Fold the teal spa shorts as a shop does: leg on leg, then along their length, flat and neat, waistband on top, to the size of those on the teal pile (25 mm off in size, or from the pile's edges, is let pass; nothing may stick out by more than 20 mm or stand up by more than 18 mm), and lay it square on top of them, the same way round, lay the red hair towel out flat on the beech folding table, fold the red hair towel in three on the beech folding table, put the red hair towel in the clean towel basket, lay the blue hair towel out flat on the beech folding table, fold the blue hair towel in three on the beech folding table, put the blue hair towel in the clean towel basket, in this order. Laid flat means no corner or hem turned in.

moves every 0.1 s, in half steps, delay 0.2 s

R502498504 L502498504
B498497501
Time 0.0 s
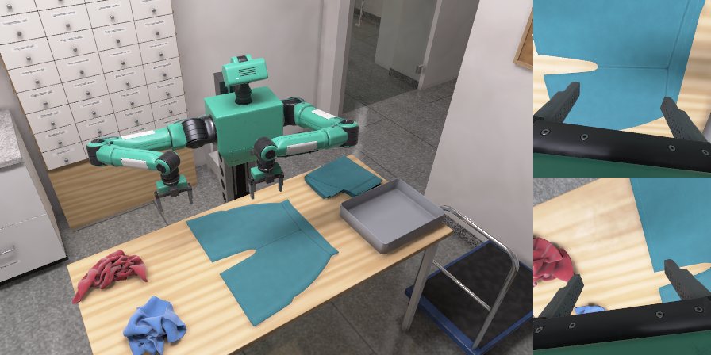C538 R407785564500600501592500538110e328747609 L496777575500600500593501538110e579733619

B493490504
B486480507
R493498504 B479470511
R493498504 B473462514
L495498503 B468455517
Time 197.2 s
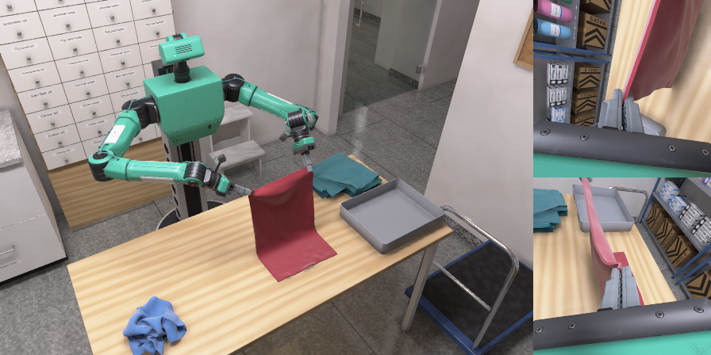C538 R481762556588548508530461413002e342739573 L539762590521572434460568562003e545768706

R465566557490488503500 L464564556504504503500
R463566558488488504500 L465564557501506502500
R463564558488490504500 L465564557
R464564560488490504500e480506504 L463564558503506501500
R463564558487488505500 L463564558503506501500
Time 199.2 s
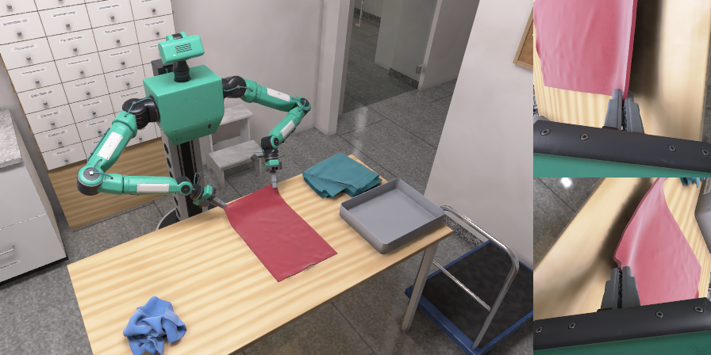C538 R447827612573567515569429485002e323761578 L505827644509574433480567572003e540784765

R488522516487492500500 L488522516500506496500
R491518514489492501500 L490518512500504496500
R492514511491494500500 L494514510500504496500
R497508506 L497508506
L497502504
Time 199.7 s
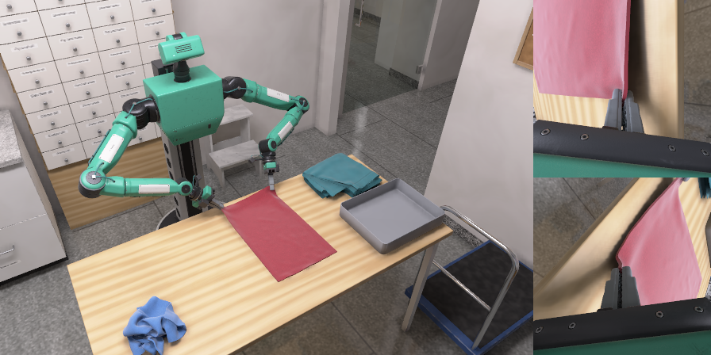C538 R444834617571569512570428500002e323765579 L503835649509574433486568572003e539785769

R498498501
hold
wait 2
R500500500 L500498500
R501500497
hold
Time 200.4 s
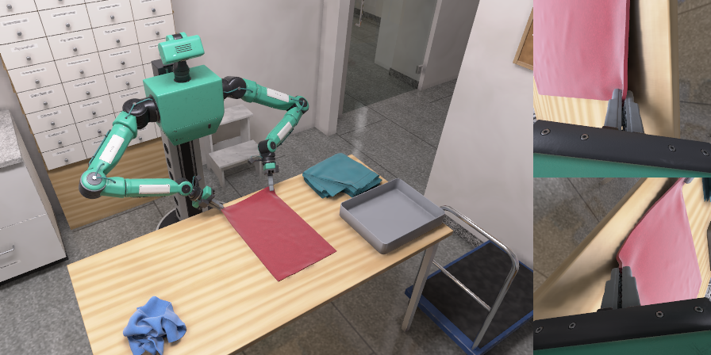C538 R444835617571569512570428502002e323766580 L502836649509573433488568572003e539785769

hold
L498498501
hold
R498500501500498500520 L498498501500500500519
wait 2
R499498503
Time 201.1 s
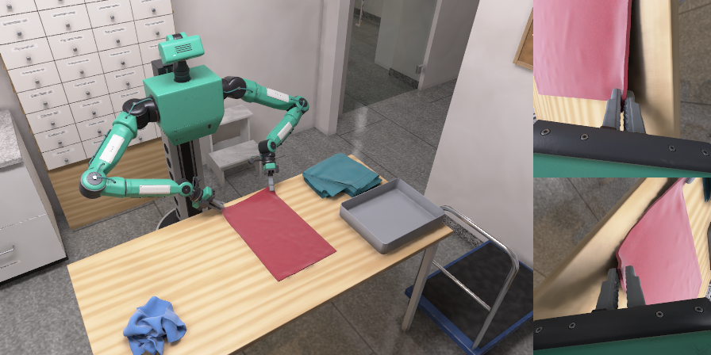C538 R444836617571570513570428503021e323766579 L502836649509573433487568572015e539785769

L499498503
R496496502 L500496504
R494496501 L499496507
R489498501 L498496513
R484498500 L497498520
R475498500 L497496529
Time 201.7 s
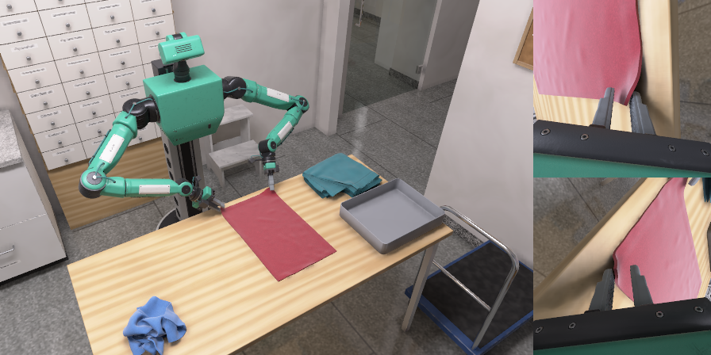C538 R444836617571570513570428503022e323765579 L502835649509573433487568572022e539784770

R470496500 L497494533
R470494498 L498494535
R473488496499500503500 L503488530503500501500
R478474496498500510500 L505474527507500501500
R482464496496500514500 L510464522510500502500
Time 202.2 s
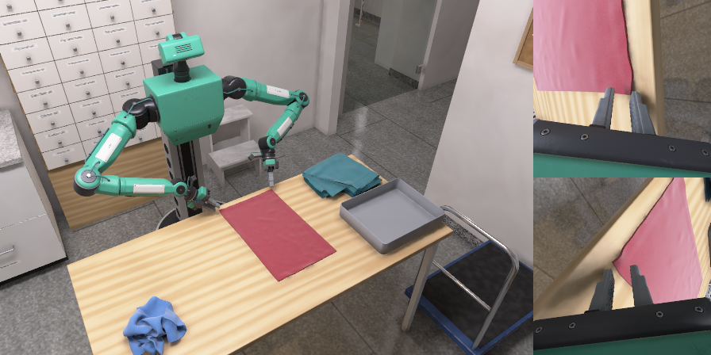C538 R438835616571569513570428503022e317764581 L502835657509573433488568572022e539779776

R486464496498500513500e512452489 L509464518510500502500
R492474498498500510500 L507472512510500502500
R496484500 L501484506
R496494502499500503500
R498498501
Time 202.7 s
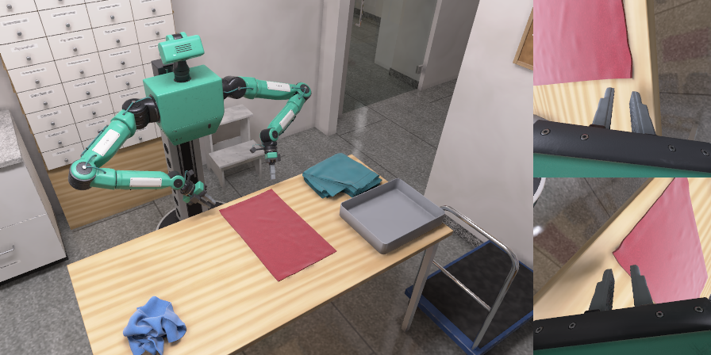C538 R434828615564576511576435504022e317754579 L504827662508579439487562577022e542769778

hold
hold
R501494497501504502513 L503492489502498499514
R502488492503508505500 L507486478504494500500
R504482486504512507500 L511480469508492502500
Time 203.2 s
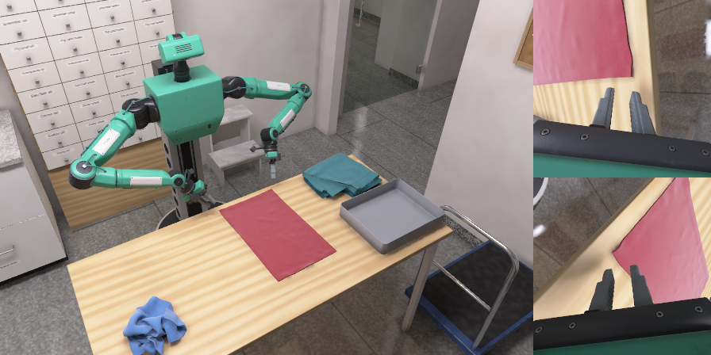C538 R434827615563577511577436504022e317753579 L505827662508579439487561578022e542769777

R506478481503516510500 L513476461510492502500
R507476478504520512500 L515470451514490501500
R510474472506522515500 L517468443514488501500e509540411
R512472464507524517500 L518468436517486502500
R516474457507526517500 L520474432517486502500
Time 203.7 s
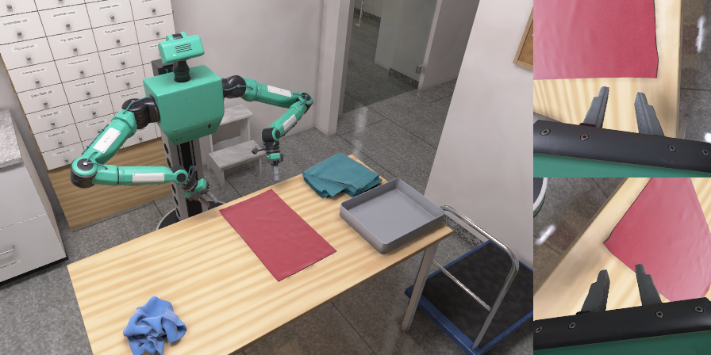C538 R435822610557582505582443490035e320750578 L508821651511585448479553582036e543777766

R517478452507526517500e540472490 L519482429517488502500
R517482452507526517500e540474490 L518490427515488503500
R518490449507526517500e541482492 L517496425516490505500
R522496447507526517500e545486492 L517500425514492506500
R523498442505526518500e550484491 L516500423514492506500
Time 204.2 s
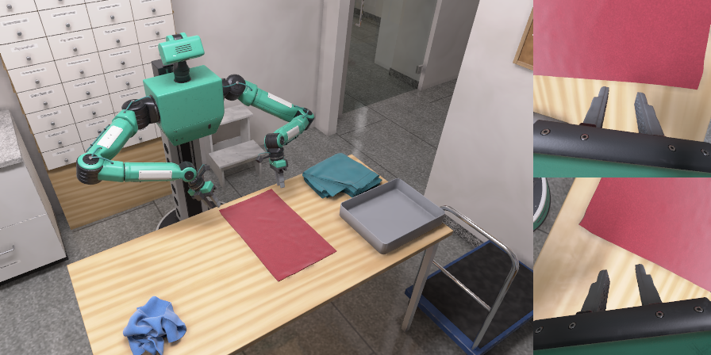C538 R440817598544590499585458467035e328743575 L514816632513592463468539586036e544786739

R525500437505528518500 L514502424514492506500
R529498432507528517500 L515496422513492507500
R532500428507528517500 L513498423513492507500
R534498423507526517500 L513498423514492506500
R534500420505526518500 L512500421514492506500
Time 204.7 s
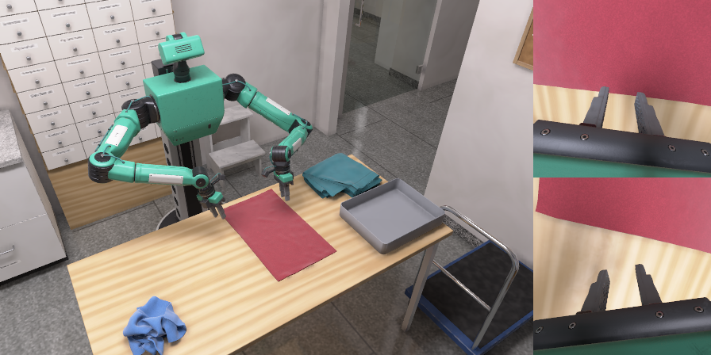C538 R448817581528596496579474444035e341740573 L518817611509597477460524588036e539787713

R538500414505526518500 L512498421512492505500
R539500411504526516500 L512498421512492505500
R538498414506526515500 L509498425512492505500
R536498419505524513500 L508500430512494505500
R532500428504520512500 L508498439509494504500
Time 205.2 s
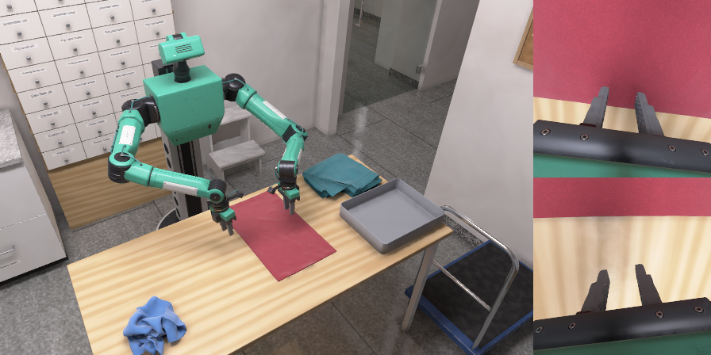C538 R457817560513599497568489427035e359740573 L521817592505599490453511588036e531781689

R530500437501516511500 L507498449506494503500
R524498448500512509500 L504498461505496502500
R518498461501510506500 L503498471503498501500
R507500480 L500498484
R502500495498502501500 L500498496500500500500
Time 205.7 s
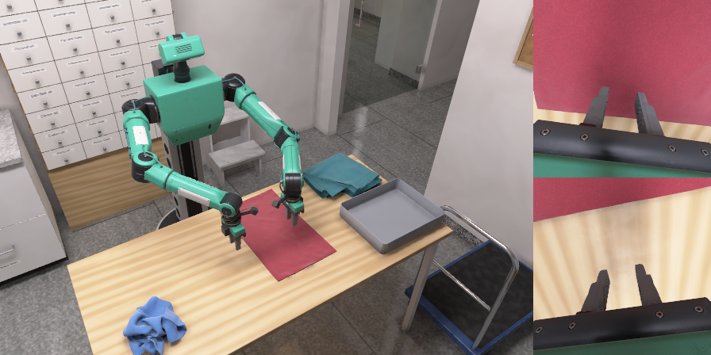C538 R466817541501600501554500416035e380743578 L523818575500600500448500586036e520772670

hold
hold
L499498503
hold
B503502500
B510508500
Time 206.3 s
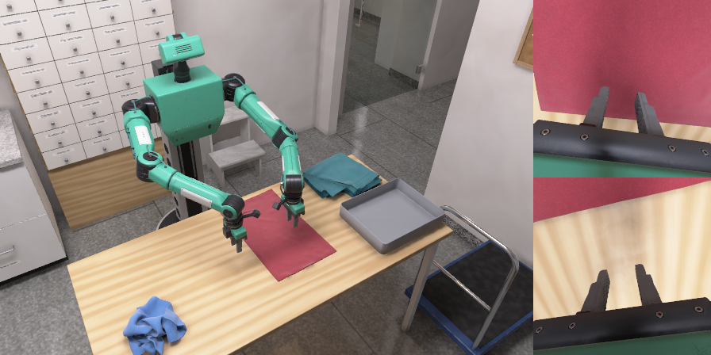C538 R467818539500600500553500415035e384744580 L523818574500600500448500586036e518771667

B521516500
B531524499
B539529499
B543533499
B544534500
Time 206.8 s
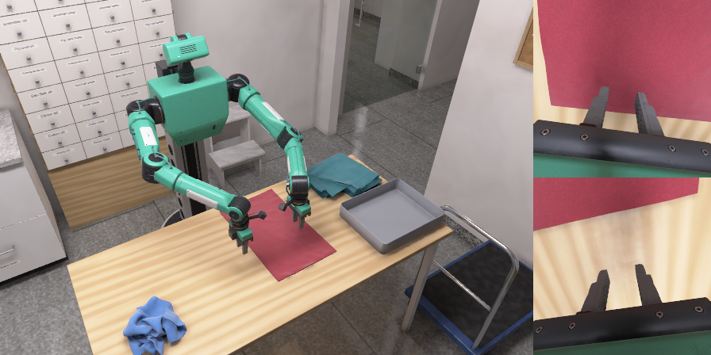C538 R475818535500600500552500415035e394744576 L532817570500600500448500586036e527771664

B542532500
B537528500
B529522499
B519515499
B509507500
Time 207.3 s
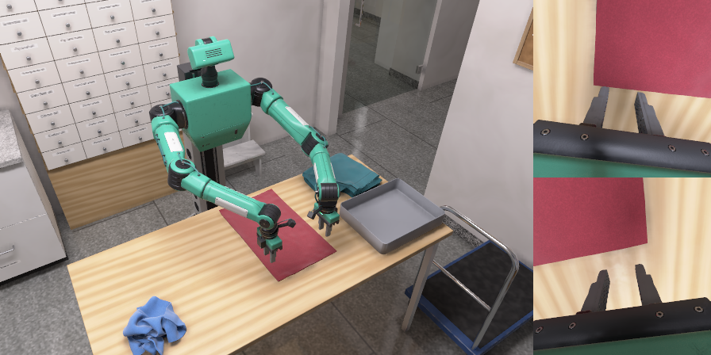C538 R502818525500600500552500415035e419744566 L558818560500600500448500586036e553771654

hold
hold
hold
hold
hold
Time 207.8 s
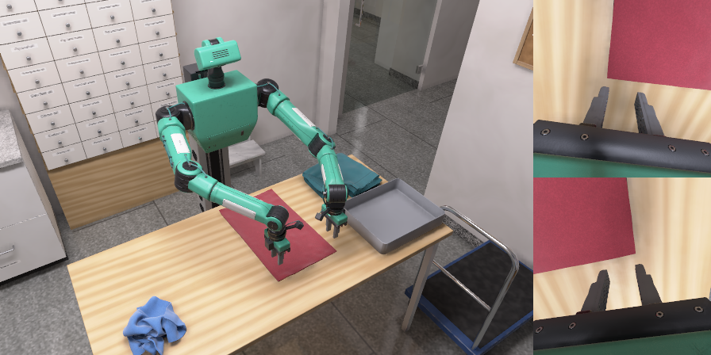C538 R506817523500600500552500415035e424744564 L563817558500600500449500586036e559771652

hold
hold
hold
hold
hold
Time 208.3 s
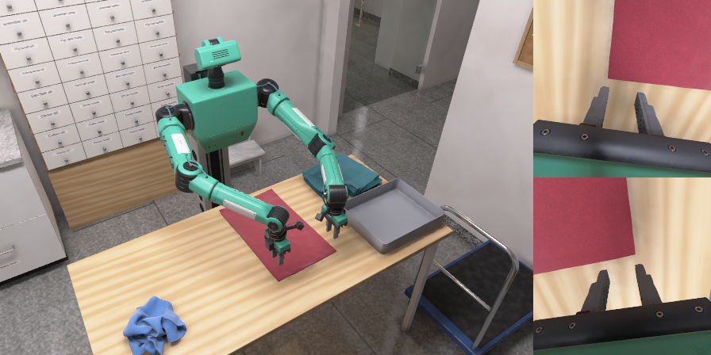C538 R507818523500600500552500415035e425744564 L564818558500600500449500586036e559771651

R499506503 L499506503
R497516504 L499514503
R497526504 L499526503500498500500
R498532501 L499532503
R498540501500498500500 L499538503500498500500
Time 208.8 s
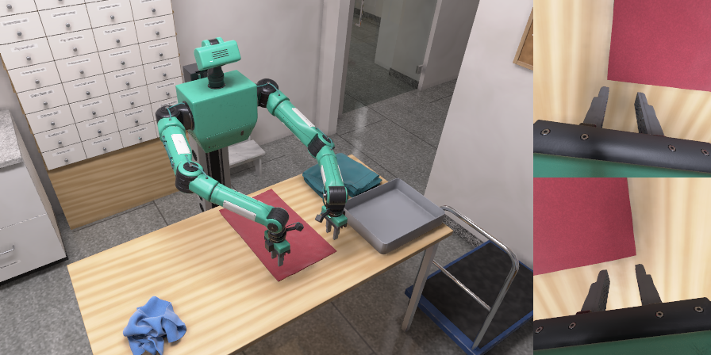C538 R507820523500600500552500415035e425745564 L564820558500600500448500586036e558771651

R499546503 L499544503500498500500
R499548503 L499548503499496498500
R499548503 L499548503
R499544503 L499540503498498501500
R499536503497498499500 L500534504498498501500
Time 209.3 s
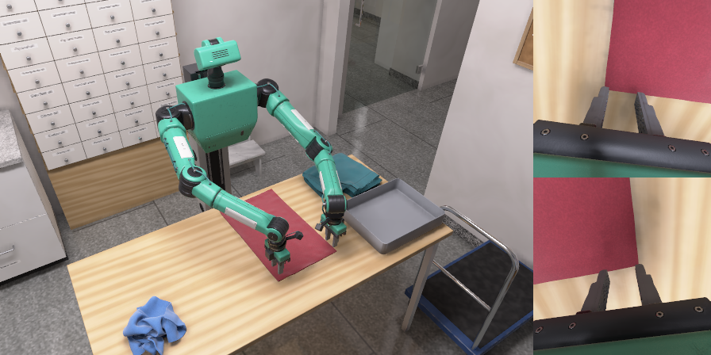C538 R507832523500600501553501415035e427752566 L564832558500600500446500584036e556775652

R499528503 L500526504500498500500
R497520504500498500500 L499520503
R497510504 L498510501
hold
R498498501
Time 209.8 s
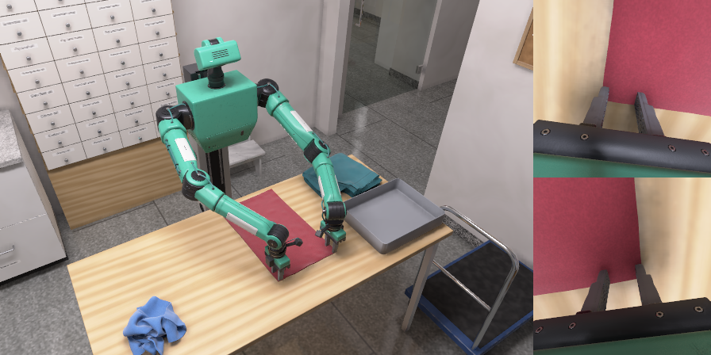C538 R507841523500600500554500416035e429757567 L564840558500600500445500584036e554778651

hold
hold
R498500501
R498502501
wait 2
R499500503500500500497 L499502503500500500497
R499500503500500500508
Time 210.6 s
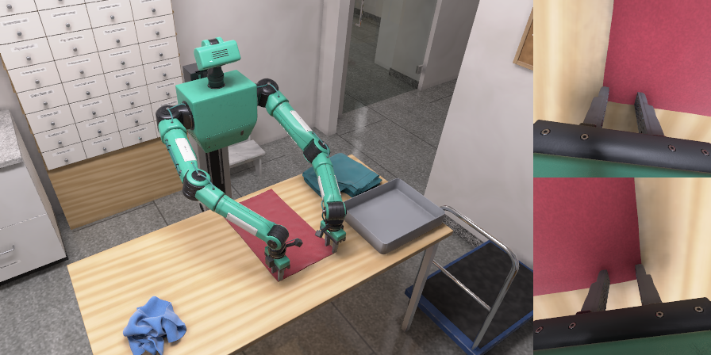C538 R507841523500600500554500416035e430758568 L564840558500600500445500584036e554778651

R498500501500500500497
L499502503500500500508
R499500503500500500497
L499502503500500500497
R497500504497500499497
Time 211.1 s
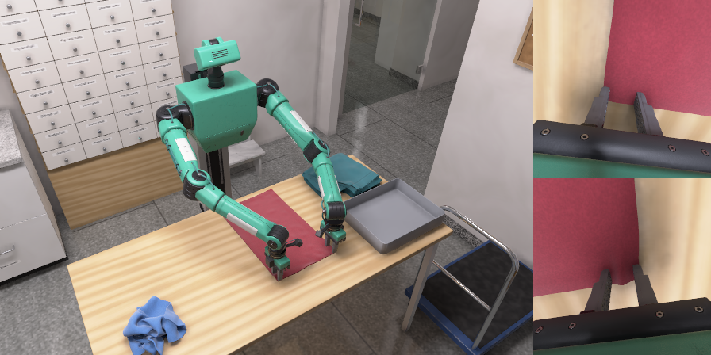C538 R507841523500600500554500416026e430758568 L564840558500600500445500583034e554778651

hold
R498500501500500500497 L497502504500500500497
hold
R498500501500500500497 L499502503500500500497
hold
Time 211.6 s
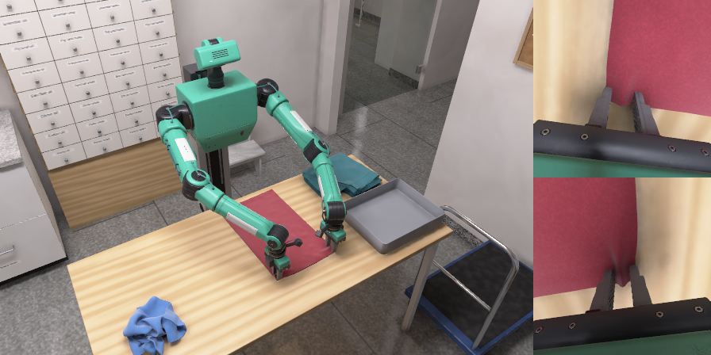C538 R507841523500600500554500416020e429758568 L564840558500600500445500583028e554778651

R496500502500500500497 L499502503500500500497
hold
R499500503500500500497 L497502504500500500497
hold
R499500503500500500497 L499502503500500500497
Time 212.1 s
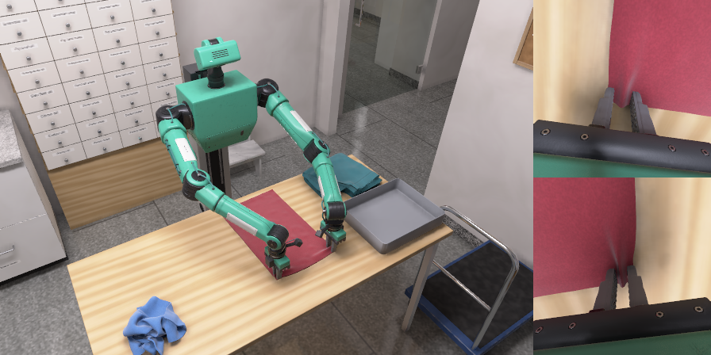C538 R507841523500600500554500416012e429758568 L564840558500600500445500583020e554778651

hold
R498500501500500500497 L499502503500500500497
hold
L497502504500500500497
hold
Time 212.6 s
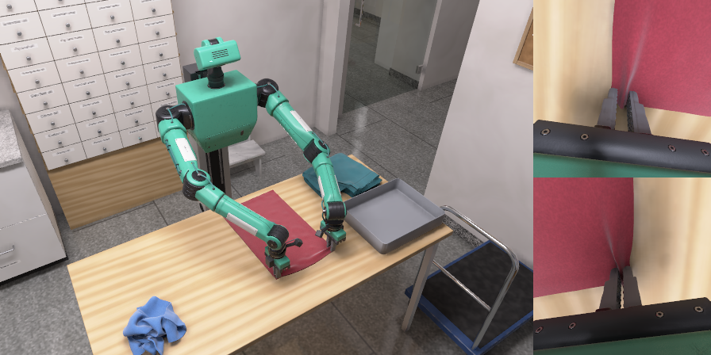C538 R507841523500600500554500416004e430758568 L564840558500600500445500583014e554778651

L499502503500500500497
R496500502500500500508
L500502504502500499497
hold
hold
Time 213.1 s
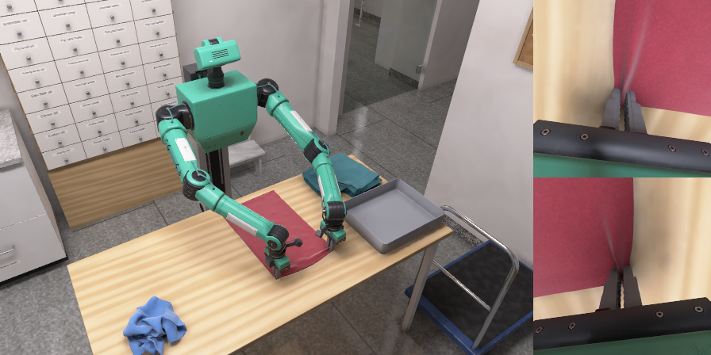C538 R507841523500600500554500416005e430758568 L564840558500600500445500583004e554778651

R499500503
hold
L499502503500500500508
hold
hold
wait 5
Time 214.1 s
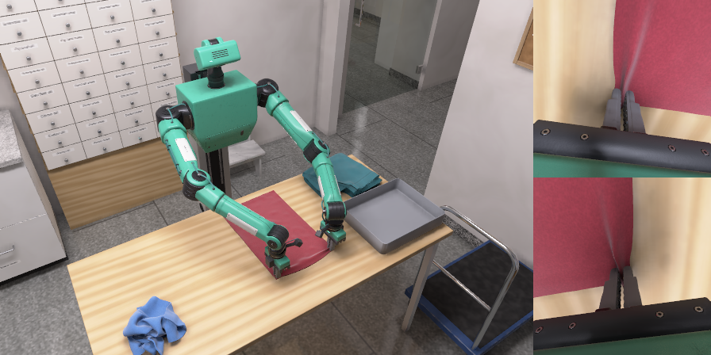C538 R507841523500600500554500416005e430758568 L564840558500600500445500583005e554778651

R497490504497500499505 L498492505499500498505
R497480504496500497500 L497482506496500497500
R496468505494500497500 L496472509494500497500
R494460510493502495500 L494462510493500495500
R490454512490502494500 L492454511490500494500e518506520
R490450515488500490500 L490450515489500492500e521508527
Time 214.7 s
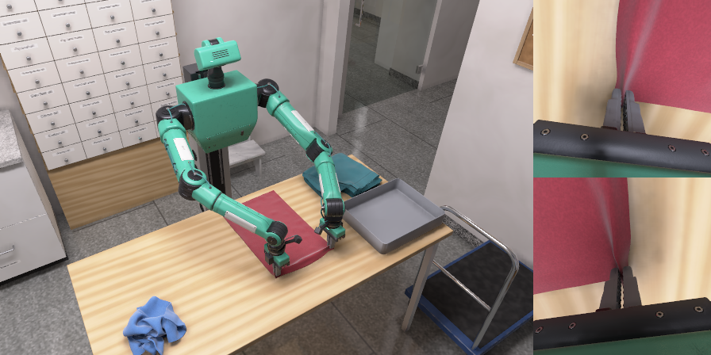C538 R507838523501600498554497416004e426755566 L564837558502600498445503583004e557779654

R486446521484500488500 L486448521485500490500
R481442528480500488500 L481444528479500486500
R476446536477500487500 L476448536476500485500
R474456544478500485500 L473456542478500485500
R469466548478500485500 L470466546479500486500
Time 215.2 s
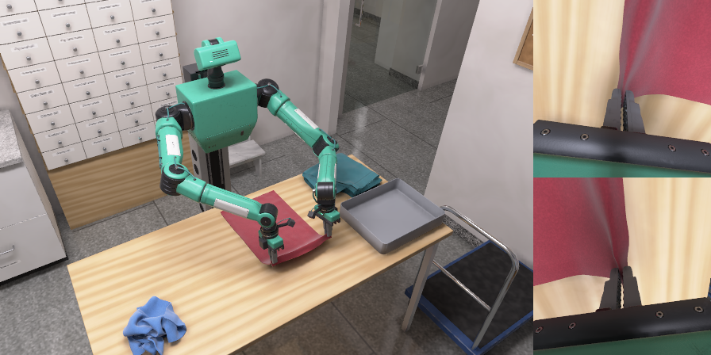C538 R503823528511598482553479418004e412744560 L560822564512598482446521581004e566781664

R466474550479500486500 L467474549479500486500
R463478554479500486500 L465480553479500486500
R462484557479500486500e453488498 L462484557479500486500
R463492558482500487500e463494499 L462492557479500486500e511524551
R464502556483500489500 L464500556482500487500e507528546
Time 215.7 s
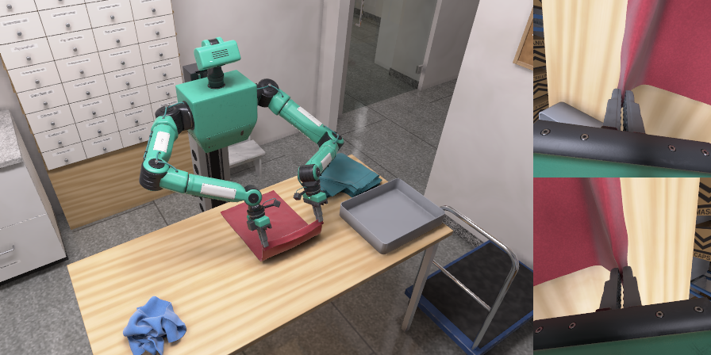C538 R495816541524590463548456424004e395736558 L552815576524590464450544575004e574785679

R463512554484500491500 L464512556485500490500
R463520554484500491500 L466518555485500490500
R465524553486500491500 L465524553485500490500
R467528552487500493500 L466528550489500492500
R469532548490500494500 L469532548492500493500
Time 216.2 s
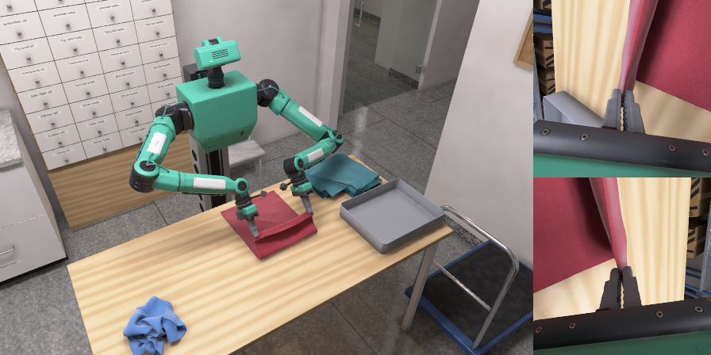C538 R485818555532580450543440433004e385739557 L543817591533580450456560567004e576791693

R472536545493500495500e496534502 L471534543493500495500
R475536538494500497500e501530502 L472536537494500497500e518478513
R479536532494500497500e504532503 L479534532494500497500e541430487
R482536526 L485532526e544412472
R486532521 L487532523e531420465
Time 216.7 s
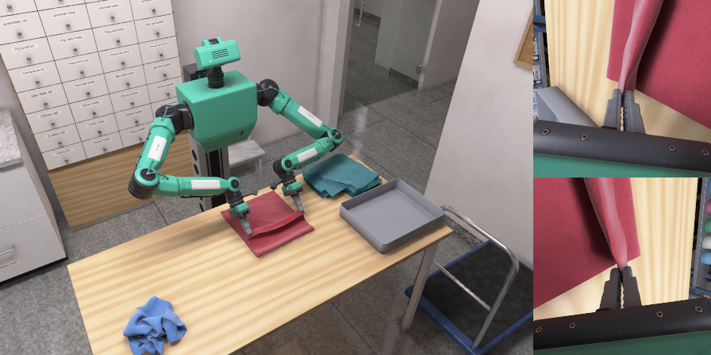C538 R478827567536574444540433437004e383747558 L535826602537574444459567562004e577794701

R489526517 L490526519500500500500e520434465
R491520514499500498500 L494520514e513446468
R493512508 L496510509e506470481
hold
hold
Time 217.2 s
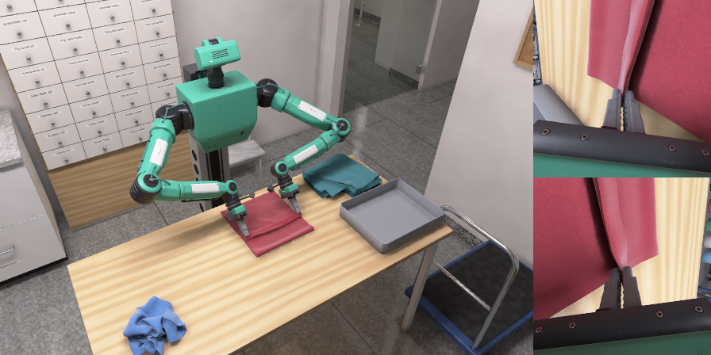C538 R475835571537573443539432438004e383754558 L532834607538573443460568561004e585775693

hold
hold
R497492504498500501540 L499492503499500498540
R497486506498500501540 L497488506500500500540
R494486510500500500529 L494486510500500500532
R491488514 L491488514501500502500
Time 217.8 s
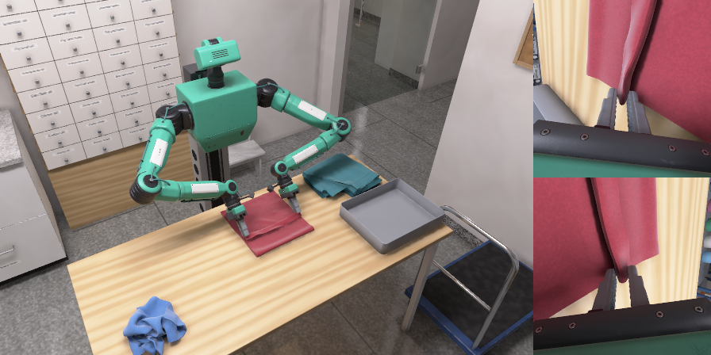C538 R474834572537573442540432439027e383754559 L532833607538573443460568561025e585774692

R488490520504500503500 L487490518504500503500
R486492525506500503500 L484492525506500503500
R482494530507500505500 L484492529506500503500
R480492531507500505500 L481492533507500505500
R479490534507500505500 L479492534507500505500
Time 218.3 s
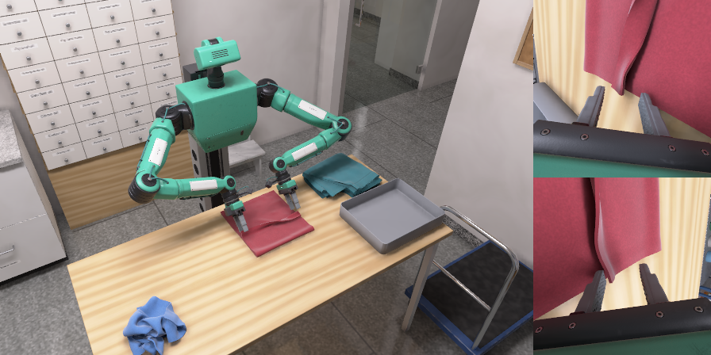C538 R472832576535576445541435436046e382753558 L529831612536576446458565563046e585773693

R479490534510500506500e500490500 L478490535510500506500
R479490534511500508500e498484496 L481488533510500506500
R482488530511500508500 L482486530511500508500
R483486527510500506500 L483486527511500508500
R485484524510500506500 L485484524510500506500
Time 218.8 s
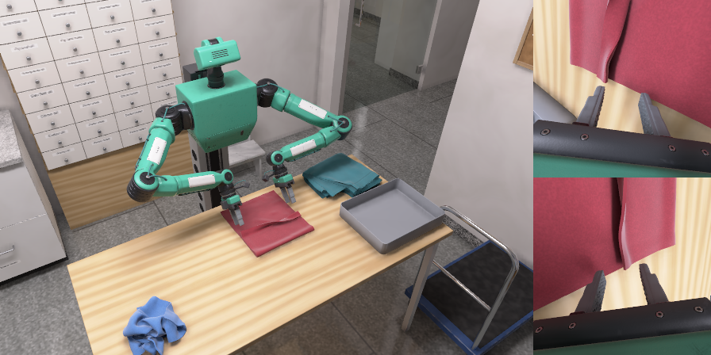C538 R466830585531582452545443431046e381751558 L524828620532582452455558568046e586773694

R486486521510500506500 L487486518509500504500
R489486517507500505500 L489486517507500505500
R491488514506500503500 L491488514507500505500
R493490513505500504500 L493490513506498503500
R495494507 L495494507
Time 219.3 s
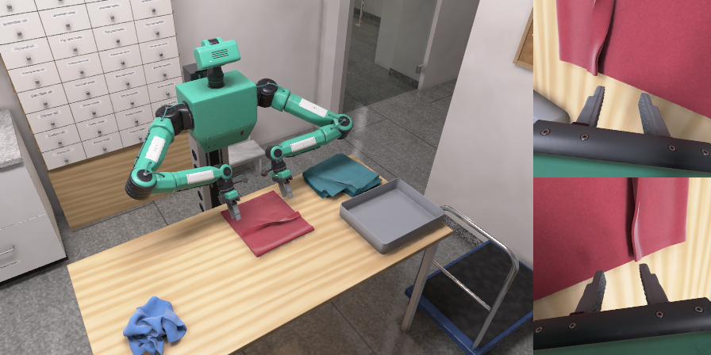C538 R463826590527587459547451427046e380748558 L521825625527587459452549573046e586771694

hold
L498498501
hold
R499498503502500499482 L497498499500500500460
R495498507504500503500 L496496488504500503460
R490500512506500503500 L496494475507500505464
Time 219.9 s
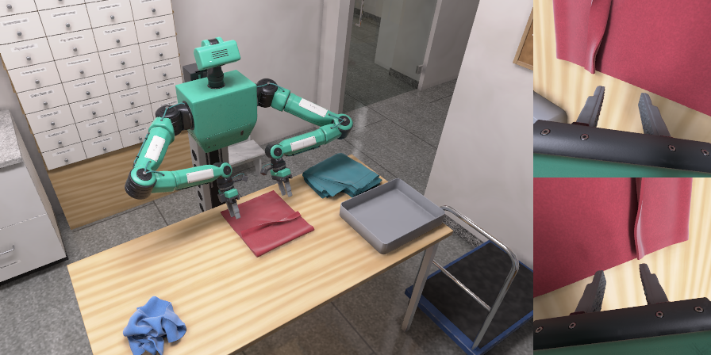C538 R462825591525588460548453426046e380747558 L520824626526588461451547573046e586770694

R487500518510500506500 L494492460512500510500e494482467
R484502525514500509500 L492492447515500510500
R481500528515500510500 L490492439518500513500
R479502529516500509500e498490501 L490496435521500514500
R479500529517500511500 L493498431521500514500
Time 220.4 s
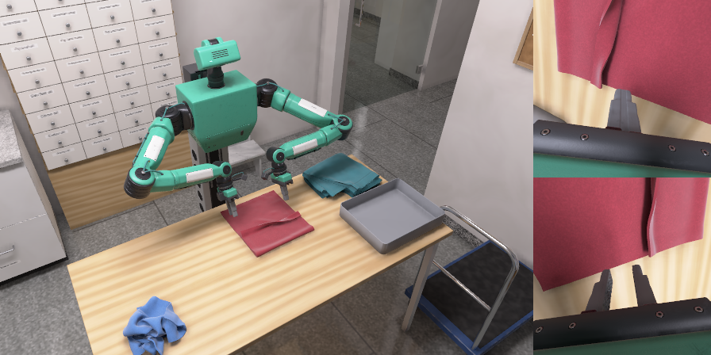C538 R460826595520593468550462422028e379747558 L519823616520593470448536578000e585768687

R479500532517500511500 L494500430521500514500
R479500532517500511500 L496506425519500515500
R479502532517500511500 L497512422518500513500
R478500530517500511500 L498518428518500513500
R478500530517500511500 L498524445517500511500
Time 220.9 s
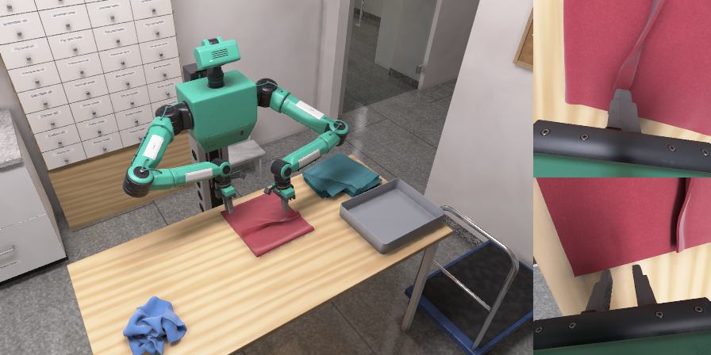C538 R454826603511598483553480418028e378745558 L517824597507599489445513582000e578766673

R479500529515500510500 L498534467511500508500
R484500529514500509500 L498542488
R487498523511500508500 L500544500
R491498516508500507500 L501538502
R494500510 L500522500500500500500
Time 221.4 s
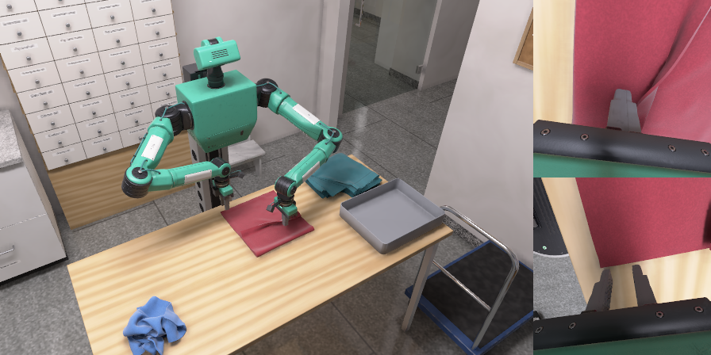C538 R449826610502600497554496416028e377746558 L517833586500600500445500583000e570770663

R498500505503500501500
L499498503
hold
hold
hold
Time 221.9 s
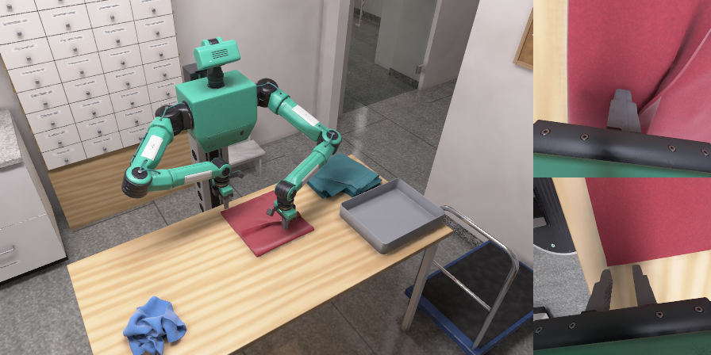C538 R448826611500600500554500416028e377746558 L516837586500600500445500583000e569772663

L501498502
hold
L501498502
hold
L501498502
hold
L499498507
L495498516
L493498529
R499498503 L491498539
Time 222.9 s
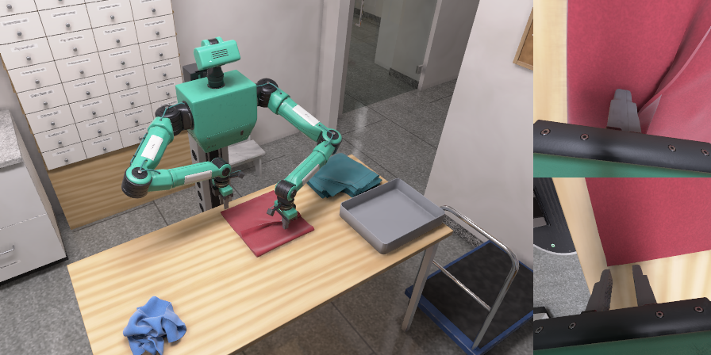C538 R448826611500600500554500416028e377746558 L517837587500600500445500583000e569772663

L497498545
L502498546
L508498545
L516500546
L525500546
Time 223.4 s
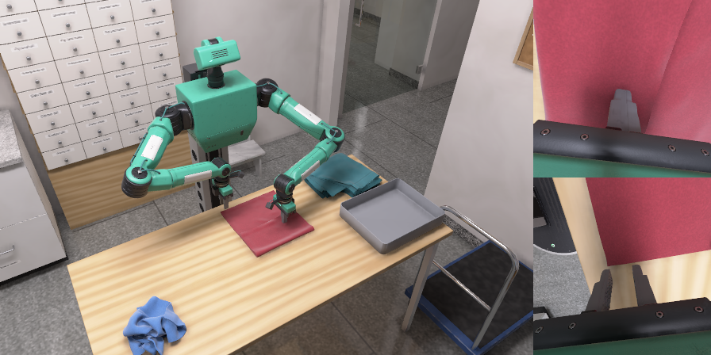C538 R448826611500600500554500416028e377746558 L516836597500600500445500583000e573773669

L529500541
L531498536
L531498533
L529498528
L525500521
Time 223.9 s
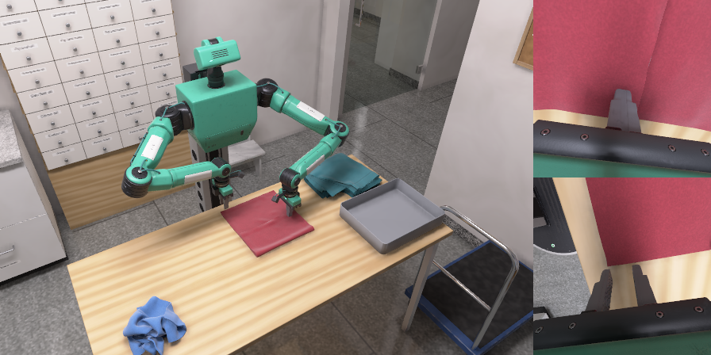C538 R448826612500600500554500416028e377746558 L523837607500600500445500583000e580772680

L514500513
L506498506
hold
hold
hold
hold
